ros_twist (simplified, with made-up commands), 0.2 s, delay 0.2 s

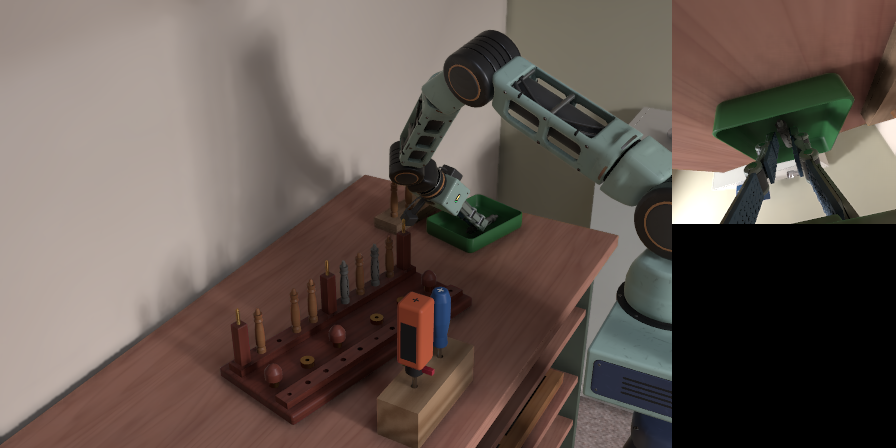R 499 -391 34, -22 -67 -71, 95 -30 0, 20. Base. Camera -139 1143 938, 47 -74 -48, -85 -52 -4

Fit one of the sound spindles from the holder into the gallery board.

twist: {linear: {x: 0.039, y: 0.007, z: 0.156}, angular: {x: 0.21, y: -0.06, z: -0.30}}
gripper: {position: 0.020}
cmd_vel: {linear: {x: 0.000, y: 0.000}, angular: {z: 0.00}}
